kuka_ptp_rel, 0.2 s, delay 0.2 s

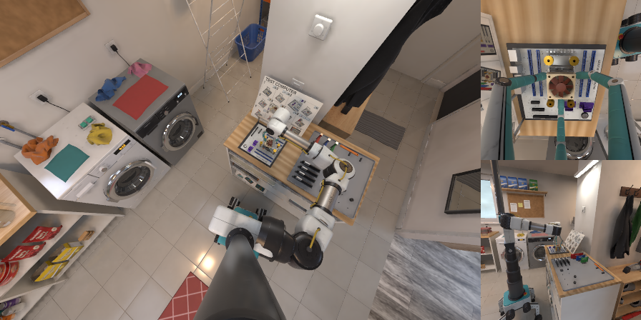R joints 79 21 -86 98 78 -92 -62, 574 9 92, 1 0 -100, -74 67 -1, 66, tips 0 -39 199, 35 20 199, -33 20 200. Torso joints 426. Base. Camera 37 16 1065, 33 14 -93, 37 -93 0

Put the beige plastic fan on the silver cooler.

PTP_REL {A1 -0.27, A2 -0.02, A3 -0.17, A4 -0.08, A5 -0.29, A6 0.24, A7 -0.03}
GRIP(50.9)
